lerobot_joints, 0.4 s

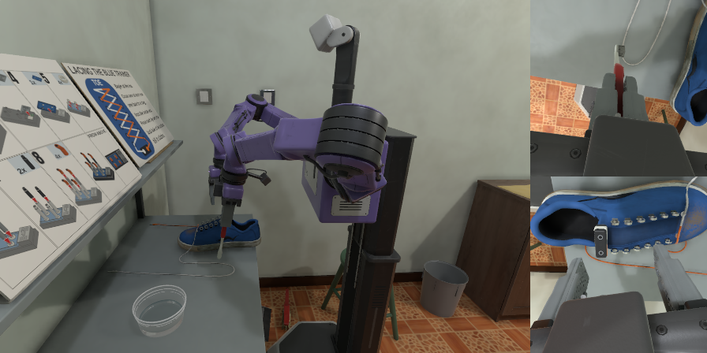R joints 118 25 67 110 -44 -87 -4, 423 -41 174, 1 -2 -100, 96 27 0, 70. L joints 149 57 41 135 -52 -77 94, 394 188 209, 18 -8 -98, 12 -99 11, 9. Torso joints 738. Base. Camera 321 885 567, -4 -95 -31, -100 4 2
{"right_j1.pos": 118.3, "right_j2.pos": 25.1, "right_j3.pos": 66.6, "right_j4.pos": 109.7, "right_j5.pos": -43.8, "right_j6.pos": -87.2, "right_j7.pos": -3.7, "right_grip.pos": 74, "left_j1.pos": 149.2, "left_j2.pos": 57.1, "left_j3.pos": 41.3, "left_j4.pos": 135.3, "left_j5.pos": -51.9, "left_j6.pos": -77.2, "left_j7.pos": 93.7, "left_grip.pos": 10, "t1.pos": 738.0, "forward.pos": 0.0, "left.pos": 0.0, "turn_left.pos": 0.0}

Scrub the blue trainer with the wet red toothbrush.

{"right_j1.pos": 108.7, "right_j2.pos": 24.5, "right_j3.pos": 73.0, "right_j4.pos": 101.1, "right_j5.pos": -42.5, "right_j6.pos": -96.6, "right_j7.pos": -36.4, "right_grip.pos": 74, "left_j1.pos": 149.0, "left_j2.pos": 57.1, "left_j3.pos": 41.2, "left_j4.pos": 135.3, "left_j5.pos": -52.1, "left_j6.pos": -77.1, "left_j7.pos": 93.7, "left_grip.pos": 0, "t1.pos": 739.0, "forward.pos": 0.0, "left.pos": 0.0, "turn_left.pos": 0.0}
